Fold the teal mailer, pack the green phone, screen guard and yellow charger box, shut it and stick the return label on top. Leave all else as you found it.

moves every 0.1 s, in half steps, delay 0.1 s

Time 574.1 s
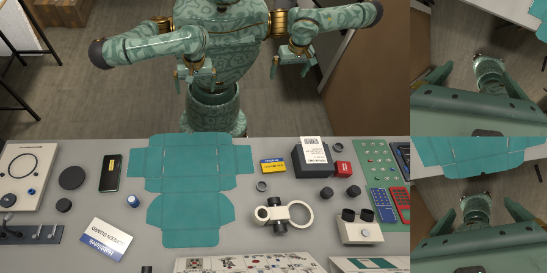C558 R493679410500600499401500490110e422640414 L579681430500600500401500490110e642638462

hold
R500496503 L500496503
R500486503e499482507 L500486503e499486504
R500474503e498466514 L500474503e498474509
R499464504497500500500e497452521 L499464504497500500500e495462512
R499456504e499448523 L499458504e495454514
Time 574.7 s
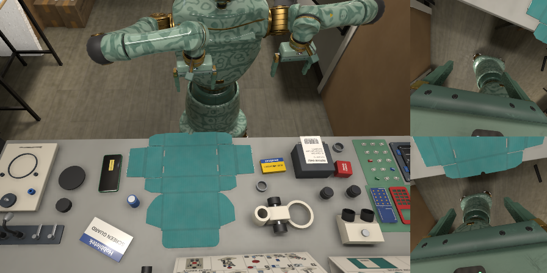C558 R493675411500600499401500490110e422636415 L579678430500600500400500490110e642635463

R500446503e500440524 L499448501e492446515
R500442503e502438525 L499440501e491442516
R499450501e500446521 L499448501e494450513
R500454500e500450518 L500454503e495454512
R500456500e500450518 L500456500e495452512
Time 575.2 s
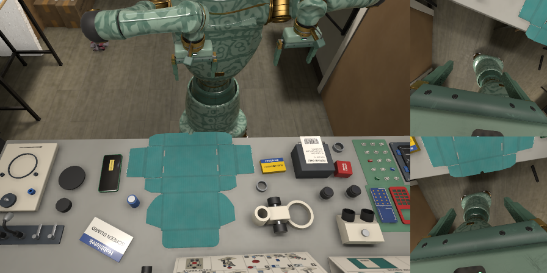C558 R492661411500600498401499490110e422621421 L579664430500600499401500490110e640621467

R499456501e500450518 L499456501e494450510
R499452501e501448520 L499452501e494450510
R500454500e501450517 L500454500e495452512
R501454501e501450517 L500454500e495452512
R500458500e502454515 L500458500e495454509
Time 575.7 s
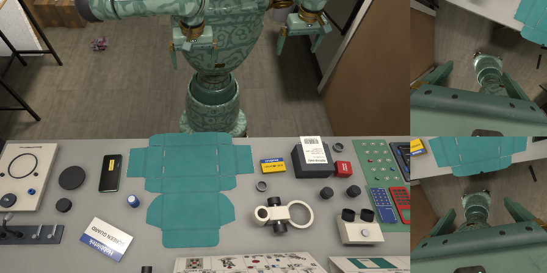C558 R492649411500600498401499490110e422607426 L579652430500600499401500490110e639608470

R500456500e502452515 L499456501e495454509
R500456500e502452515 L499456501e495454509
R499458501e501454514 L500458500500500500500e495454509
R500460500e502456513 L500460500e495454509
R500460500e502456513 L500460500e495456509
